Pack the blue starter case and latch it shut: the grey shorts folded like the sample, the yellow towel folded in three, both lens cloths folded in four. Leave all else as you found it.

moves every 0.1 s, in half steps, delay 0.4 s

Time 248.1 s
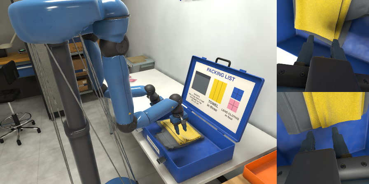C525 R552679489518598507593481533040e476622438 L533679542541590514415543470039e430622534

L500498500
hold
hold
hold
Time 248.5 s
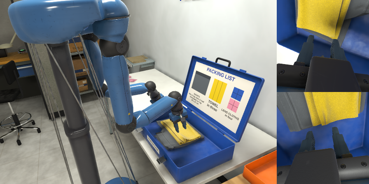C525 R552675489519598507592480533040e476622438 L533675542539591513414541469039e430622534

B500502500
B500506501
B501513502
B501520503
R498498505 B501527504
B501534505
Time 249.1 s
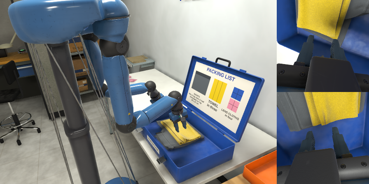C525 R552675489519598507592480533040e476622438 L533675542539591513414541469039e430622535

B502539505
B502544506
B502549507
B502552507
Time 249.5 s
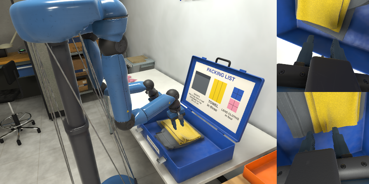C525 R548675499518598508592480534040e472622450 L528675552538591514414541468039e425622546

B502555507
B502558508
B502560508
B502561508
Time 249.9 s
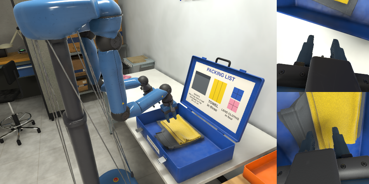C525 R540675521518598508591480535040e464622470 L519675573538591515415541467039e415622566

B502561509
B502560509
B502558508
B502556507
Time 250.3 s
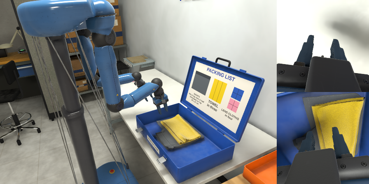C525 R530675544518598508591480537040e457622489 L508675596538591515416541465039e406622583

B502553507
B502548507
B502544506
B502539505
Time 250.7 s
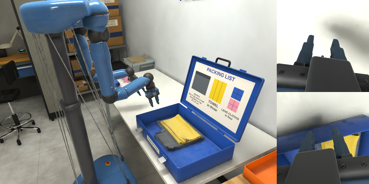C525 R518675571518598509590480540040e446622514 L495675623538591516417541462039e393622607

B501533505
B501527504
B501521503
B501514502
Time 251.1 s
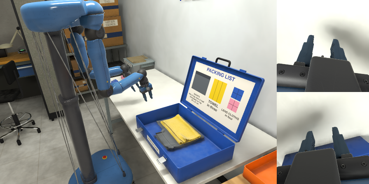C525 R506675596518598509589480542040e435622539 L482675647537591517418541461039e380622630

B500507501
B501504502
B505509506
B509518513
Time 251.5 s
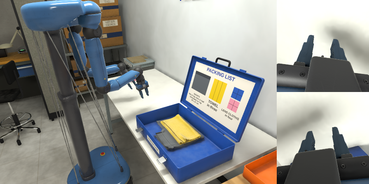C525 R501675607518598509588480543040e431622548 L476675658537591517418541460039e375622639

R500500507498500499500 B513527519
B517534525
B520542530
B523549534
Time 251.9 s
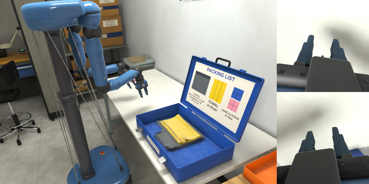C525 R500675611518598510588480544040e431622554 L475675661537591519419541459039e373622643

B525554537
B526556540
B527559542
R497498500 B528561544
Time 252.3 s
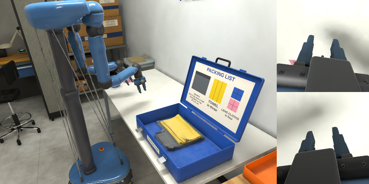C525 R495675640517598511584480551040e431622578 L466675688535591521422541452039e365622662

L497500503 B528561543
B527559542
B526556540
B524551537
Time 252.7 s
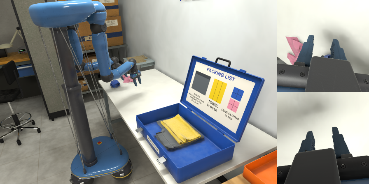C525 R484675681516598513577480561040e428622612 L448675725532591525429541443039e351622687

B522546533
B518539528
B515532523
B512523517
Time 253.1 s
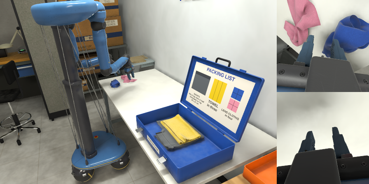C525 R466675722514598514568480570040e420622645 L425675761529591529437541434039e335622710

B508515511
hold
hold
hold
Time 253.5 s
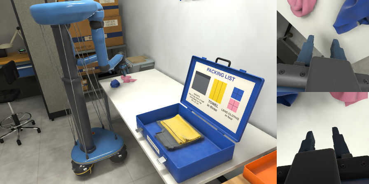C525 R452675746513598515562480576040e414622663 L409675781527591531443541429039e324622722

hold
hold
hold
hold
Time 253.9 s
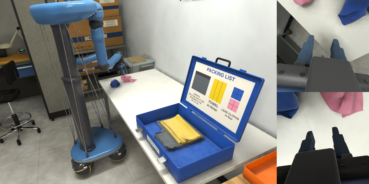C525 R450675749513598516561480577040e413622665 L406675784526591532443541428039e323622723

R500498500 L500498500
Re500510500 Le500510500
Re501518502 Le500518500
Re501526502 Le501526502
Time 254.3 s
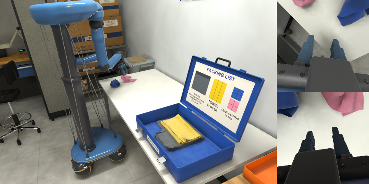C525 R450675749513598516561480576040e413622665 L406675784526591532443541428039e323622723

Re502530503 Le501530502
Re502534506 Le504534502
Re502536506 Le504536502
R500498500e503538508 L500498500e505538504
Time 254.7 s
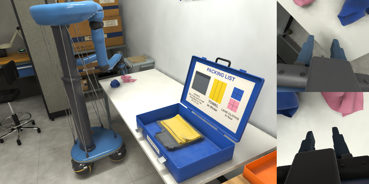C525 R451675749512598516561480576040e413624665 L406675784526591532443541428039e323624723

Re504540509 Le507540503
Re504540509 Le508540504
R500500500e504538509 Le508538504
Re504532509 Le508534504
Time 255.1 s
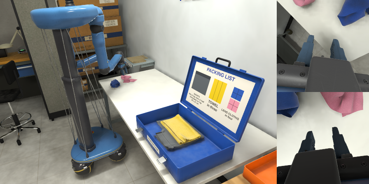C525 R451675749513598516561480576040e414632666 L406675784526591532443541428039e324632723

Re504528509 Le508528504
R500502500e503522508 L500502500e505522504
Re502516506 Le504516502
hold
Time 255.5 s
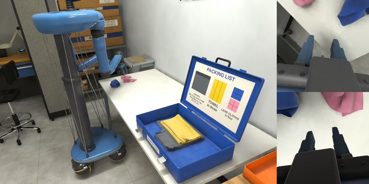C525 R451675749513598516561480576040e415642669 L406675784526591532443541428039e325642725

hold
hold
hold
R504500502500496500500 L502502499
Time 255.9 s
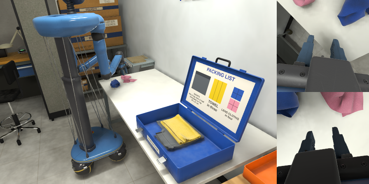C525 R451675749513598516561480576040e415646670 L406675784526591532443541428039e326646725

R508502504498492501500 L508502497498496501500
R516502509497488499500 L515502494497494502500
R522504514497482499500 L520502491495492503500
R526506516496476501500 L525506490492490503500
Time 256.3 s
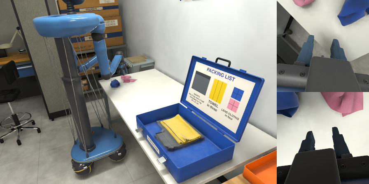C525 R451675749512598516561480577040e415646670 L406675784526591532443541428039e326646725

R530506519496474501497 L528508488492488503500
R530508519496472501500 L528508488492488503500
R528510520496472501500 L528508488492488503497
R526510521496472501500 L528510488493488505497
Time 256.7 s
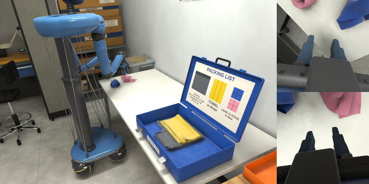C525 R454676751510598515552482584040e417645673 L410676782523593530447538424039e329646727

R526510521496472501500 L528512488492488506500
R525512519496472501500 L528512488492488503500
R524512520497472499500 L528512488492488503500
R524512520497474499500 L527514486492488503500
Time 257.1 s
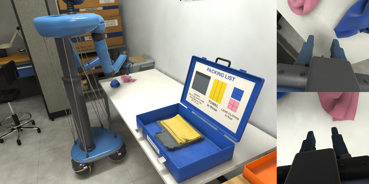C525 R462678756506599513530486594037e422644681 L417678779517595526454531417039e338644730

R522512519496474501497 L527514486492488503500
R521514520496472501500 L525514488492488503500
R519516521496472501500 L525514488492488503500
R519516521496472501500 L525516488492488503497
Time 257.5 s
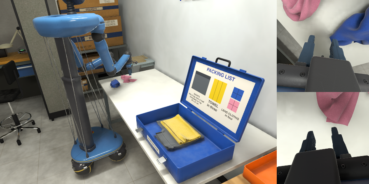C525 R467681761503599511509489599037e426642687 L424681777512597522461525411036e345642733

R519514521496472501500 L527516489491488504500
R518516519496472501500 L527516489492488503500
R515516519497474499500 L525516488493488505500
R515516519497474499497 L525516488493488505500
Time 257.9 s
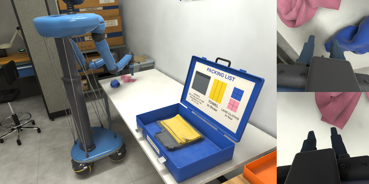C525 R471684765501600508490492599034e430639692 L429684774508598518469519407036e350641734

R515516519497472499500 L525516488492488503500
R514518520498472501500 L525518488493490500500
R512520521500472500500 L527520489494490499497
R511522524500472500500 L527522489494488502497
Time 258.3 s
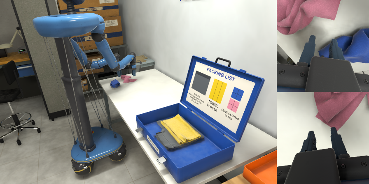C525 R475689770499600504467496594034e434635699 L435689772503599512478512403033e359637737

R510524522500472500500 L524524489494488502500
R509522520502476499500 L522522490494490499500
R504518517502480499500 L519520492496492498500
R502512511500484500500 L513514494497494499500
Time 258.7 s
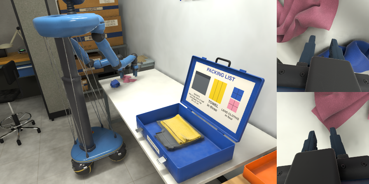C525 R478693775498600502447497585031e438631705 L441693769501600507487507401029e366634738

R503506508500490500500 L507506495
L503502498
R500500500
hold
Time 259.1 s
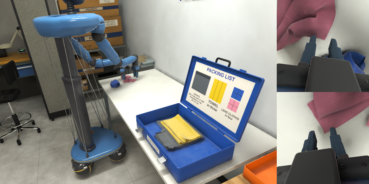C525 R479698778497600502435497576031e440629708 L445698768500600504493504400030e369631739

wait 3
R500504500 L500502500
R498508501 L500508500
R497512499 L500514500
R499518498 L499518498
